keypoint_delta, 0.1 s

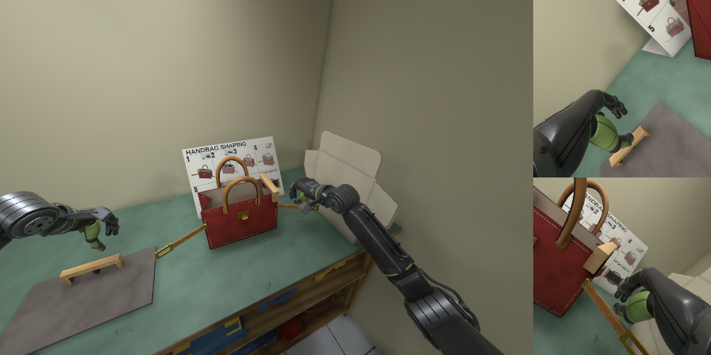R 108 417 533, -20 88 42, -39 -47 79, 6, tips 15 36 124, 24 57 125, 7 57 125, -10 40 66, -22 39 59. L -457 414 343, -10 100 1, 20 2 -98, 37, tips 15 -21 125, 23 -73 126, 6 -73 126, -10 -40 66, -22 -39 59. Base. Camera 1370, 0 52 85, 100 0 0

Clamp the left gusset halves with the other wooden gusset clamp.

R500500500501502496498498504t500500500i500499500m499499500r500500500l500500500 L454519483519500493499502497t500500500i500500500m500500500r500500500l500500500 B500500500
